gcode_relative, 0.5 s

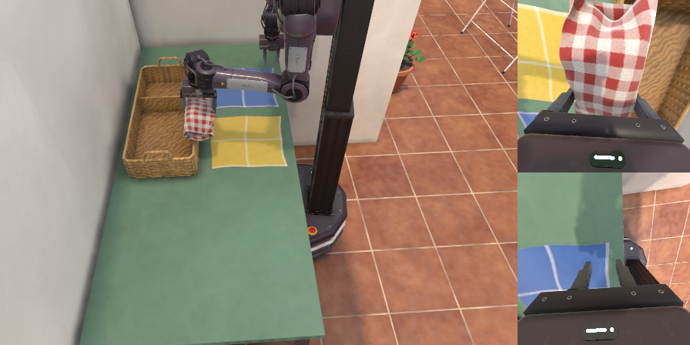R 177 -329 63, 0 0 -100, -99 -14 0, 44. L 408 143 158, 7 1 -100, 99 16 7, 98. Base. Camera 79 1256 1149, 6 -64 -76, -100 -10 0

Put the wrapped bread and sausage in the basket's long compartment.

T1 G91 G1 X-0.5 Y0.2 Z0.2
T2 G91 G1 X102.1 Y14.9 Z-18.7 A0.4 B-2.8 C-0.1 S92.3
